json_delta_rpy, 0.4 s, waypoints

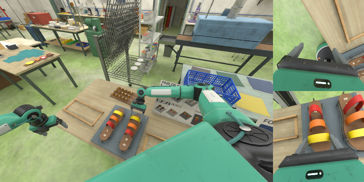R 444 -156 877, -45 46 -76, 71 70 0, 79. L 539 358 931, 0 0 -100, 3 -100 0, 105. Base. Head -23 46. Camera 130 -31 1527, 64 -27 -72, -39 -92 0

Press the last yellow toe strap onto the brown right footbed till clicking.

{"right": {"position": {"x": -0.3, "y": 0.6, "z": -8.6}, "rotation": {"roll": -0.5, "pitch": 0.2, "yaw": 0.0}, "grip": 0.63}, "left": {"position": {"x": -0.1, "y": -0.4, "z": 0.2}}, "base": {"forward": 0.0, "left": -0.1, "turn_left": 0.0}}
